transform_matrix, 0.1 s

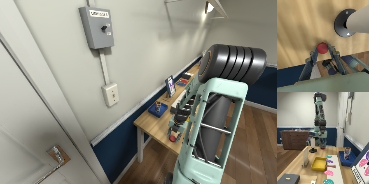R 350 -197 28, 0 0 -100, -75 -66 0, 42. Base. Camera 7 119 686, 82 -15 -56, -18 -98 0
matrix: 0.656 -0.755 0.001 0.350 -0.755 -0.656 0.004 -0.197 -0.002 -0.004 -1.000 0.028; gripper: 0.042
base: 0.000 0.000 0.000

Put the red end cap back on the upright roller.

matrix: 0.666 -0.746 0.001 0.350 -0.746 -0.666 0.004 -0.197 -0.002 -0.004 -1.000 0.032; gripper: 0.032
